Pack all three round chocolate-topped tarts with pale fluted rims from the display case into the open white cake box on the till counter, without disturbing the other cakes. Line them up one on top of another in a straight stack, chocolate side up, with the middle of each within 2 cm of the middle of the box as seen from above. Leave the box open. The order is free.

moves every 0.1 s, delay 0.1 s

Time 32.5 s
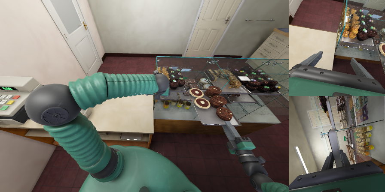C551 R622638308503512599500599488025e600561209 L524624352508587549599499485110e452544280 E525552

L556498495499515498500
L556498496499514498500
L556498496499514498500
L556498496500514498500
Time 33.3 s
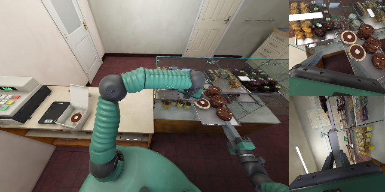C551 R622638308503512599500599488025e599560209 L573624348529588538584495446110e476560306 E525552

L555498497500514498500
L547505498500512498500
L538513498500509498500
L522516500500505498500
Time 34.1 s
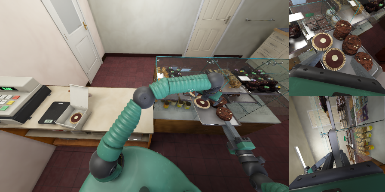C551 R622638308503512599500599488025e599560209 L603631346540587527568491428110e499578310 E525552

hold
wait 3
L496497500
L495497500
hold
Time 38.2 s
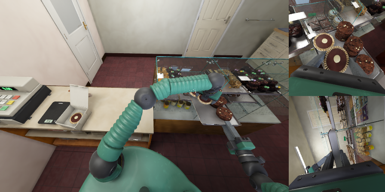C551 R622638308503512599500599488025e599560209 L603631348539587529572492431089e500579309 E525552

hold
L493497499501499500500
L486497499501497500500
L476497499501495500500
L467497500500494501500
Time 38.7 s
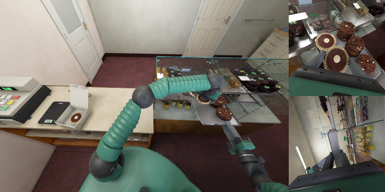C551 R622638308503512599500599488025e599560209 L600631348538587531574492433089e498577310 E525552

L457497501500492501500
L448497501501489501500
L443497501501488501500
L441497501501488502500
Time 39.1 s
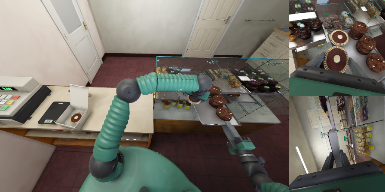C551 R622638308503512599500599488025e599560209 L580631349531587538583494445089e481564309 E525552

L440497501501487502500
L440497502501487502500
L441497502500487502500
L441496502500487502500
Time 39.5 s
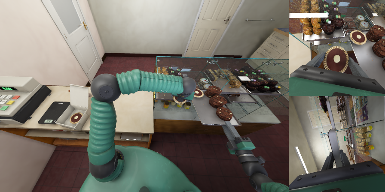C551 R622638308503512599500599488025e599560209 L559631350523587544591496459089e470556302 E525552

L440496502500487501500
L440496503501487501500
L440496503501486501500e481485468
L440495503500486502500e485488467
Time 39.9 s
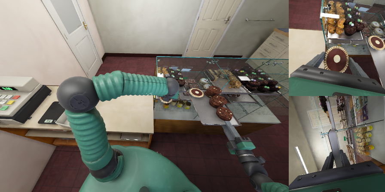C551 R622638308503512599500599488025e600560209 L535630352514587548597498476089e459547289 E525552

L440496503500486501500e489490465
L441497503500487501500e483495476
L440496503500486501500e470501492
L439495504500486501500e464504498
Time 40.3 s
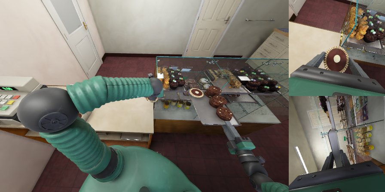C551 R622638309503512599500599488025e599560210 L508630354501587550600499499089e447543275 E525552

L439495505500486501500e467505496
L440495505500486500500e470506493
L441495504500486500500
L441495504500485500500
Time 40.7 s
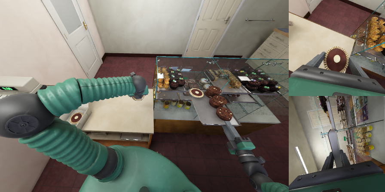C551 R622638308503512599500599488025e600561209 L484629356491587549598499519089e433546272 E525552

L441495505500485501500
L441495505500485501500e484505488
L441495503501485501500e487504486
L441494502501485500500
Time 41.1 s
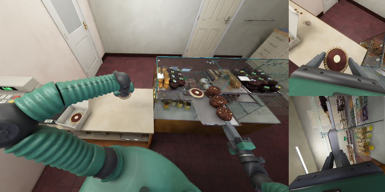C551 R623638308503512599500599488025e600560209 L463628358482587546593500537089e427548269 E525552

L441495500501485500500e478510492
L440495499500485501500e479511493
L440496497500485501500e479512493
L441496495501485501500e479513492
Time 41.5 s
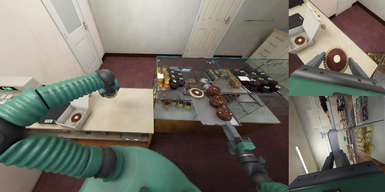C551 R623638308503512599500599488025e600561209 L436627358471587541582500558089e416554263 E525552

L441496493501485501500
L441495491501485501500
L442495489501485502500e485512491
L443495488501485502500e484513492
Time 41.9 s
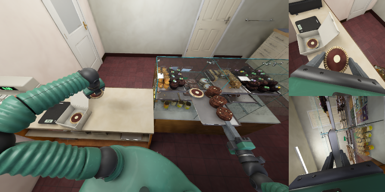C551 R623638308504512599500599488025e600561209 L415626355463586535569500572089e411557260 E525552

L443496486501485501500
L443496484501485501500
L443496483501485502500
L444496483501485502500
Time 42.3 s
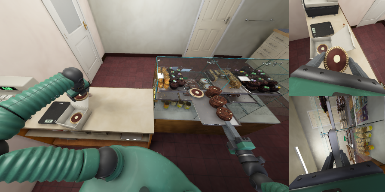C551 R623638308504512599500599488025e601561209 L392625350455585527552500585089e406561255 E525552

L444496482501486502500
L445498482501486502500
L448507483501486502500
L454519485500487501500e495504505
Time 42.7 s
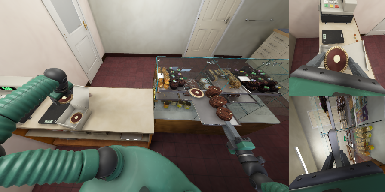C551 R623638308504512599500599488025e601561209 L369625343448584518533500594089e405563252 E525552

L468534488500491501500e494506506
L482545492501494501500e490510506
L494551495e488514507
L501549498e487515508
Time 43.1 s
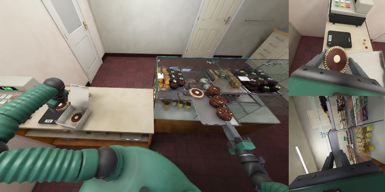C551 R623638308504512599500599488025e601561209 L357643339446583511521500598089e400568255 E525552

L504542499
L503533499
L502523498
L502514498
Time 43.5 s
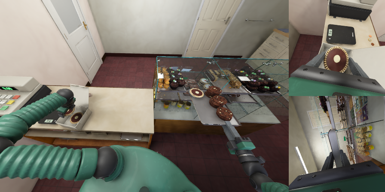C551 R623638308504512599500599488025e601561209 L358658339446583512521500598089e397572257 E525552

L501506498
hold
hold
hold
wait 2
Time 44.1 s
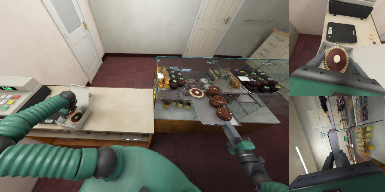C551 R623638308504512599500599488025e601561209 L359660339446583512521500598089e396573258 E525552

L500498498
L501499498
hold
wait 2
L499503498
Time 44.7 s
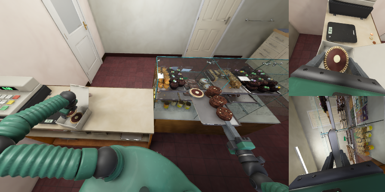C551 R623638308504512599500599488025e601561209 L359661338446583512521500598089e396573258 E525552

L499508498
L499517498
L499524498
L499528497e490517507
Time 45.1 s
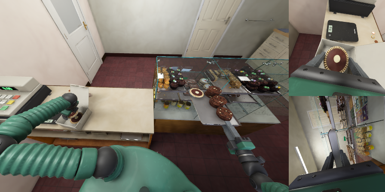C551 R623638308504512599500599488025e601561209 L359668338446583512521500598089e393577260 E525552

L499527498e490517506
L500520498e493513506
L500513498e495509504
L500509498
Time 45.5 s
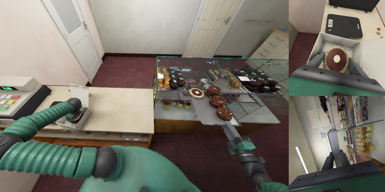C551 R623638308504512599500599488025e601561209 L359678338446583512521500598089e390582262 E525552

L499506498500500500521
hold
L500500498
L500499499
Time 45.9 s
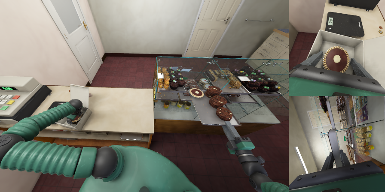C551 R623638308504512599500599488025e601561209 L359680338446583512521500598110e390584262 E525552

hold
hold
hold
L499492498
L499483498
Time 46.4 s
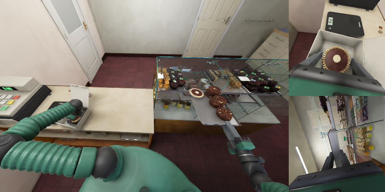C551 R623638308504512599500599488025e601561209 L359680338446583512521500598110e390583262 E525552

L499471498
L500461498
L499455498
L498452499e514480489
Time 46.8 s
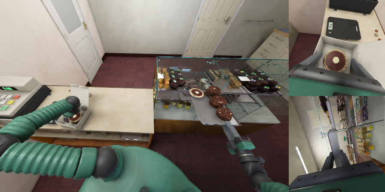C551 R623638309504512599500599488025e601561209 L359667338446583512521500598110e395575259 E525552

L497449499e514482489
L497446499e515482490
L497444499e516482492
L500445501500501500500e515484493
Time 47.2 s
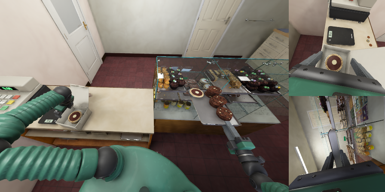C551 R623638309504512599500599488025e601561210 L358648338446583512521500598110e400568255 E525552

L511449504500505500500e514485495
L525456508500508500500e512488496
L539471511499511499500e505495498
L548486513499513499500e502498500
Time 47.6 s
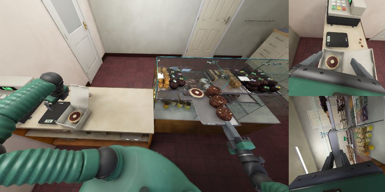C551 R623638309504512599500599488025e601561210 L363627341447583515527500596110e406562252 E525552

L552496515499515498500
L554501515499515498500
L555502515499515498500
L555502514499515498500
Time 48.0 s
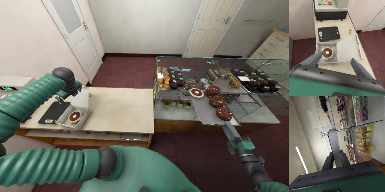C551 R623638309504512599500599488025e601561210 L388624348453584525549501587110e407561254 E525552

L555501513500515498500
L555501512500515498500
L554501510500515498500
L555501509499515498500
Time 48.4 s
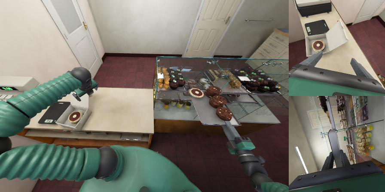C551 R623638309503512599500599488025e601561209 L411625354461585534566501575110e409559259 E525552

L556501507499515499500
L556501505500515499500
L556501503500515498500
L555501501500515498500
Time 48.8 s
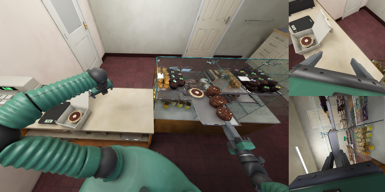C551 R623638308503512599500599488025e601561209 L433625357468586540579501561110e411558265 E525552

L556500499500515499500
L556500497500515499500e516493517
L556500496500515499500e518492517
L556500495500515499500e519493517
